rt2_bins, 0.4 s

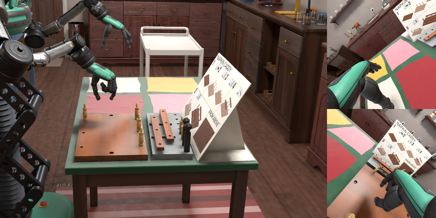R 369 -135 886, 0 -1 -100, 100 -1 0, 19, tips 15 23 124, 15 71 125, 6 44 75, -10 40 66, -21 39 59. L 418 263 990, 1 0 -100, -100 0 -1, 96, tips 15 12 123, 21 -106 124, 4 -106 125, -13 -107 122, -28 -104 102. Base. Camera 385 -1682 1406, 12 93 -34, 99 -12 3

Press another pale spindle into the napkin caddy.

0 180 107 129 128 128 128 205 128 128 128 128 128 128 128 128 128 128 128 128 128 128 128 128 128 128 128 128 128 0 128 128 128 128 128 128 128 128 128 128 128 128 128 128 128 128 128 128
